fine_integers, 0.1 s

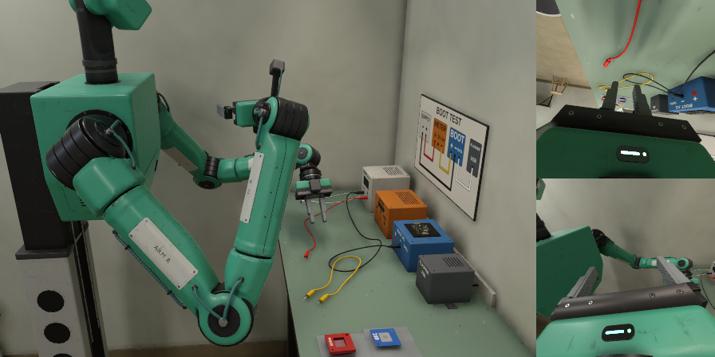R 385 -89 1319, -31 95 -7, 95 31 -1, 110. L 597 171 913, 8 -65 -76, 100 9 2, 27. Base. Camera 364 -1129 1530, 6 94 -34, 100 -7 -2
38476,-8884,131894,-10224,-13950,-9437,11000,59659,17135,91346,17142,18614,-6129,2749,0,0,0

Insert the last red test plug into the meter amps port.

38467,-8901,131878,-10219,-13957,-9447,11000,57409,14040,90796,18949,17272,-6749,2749,-2,-1,1
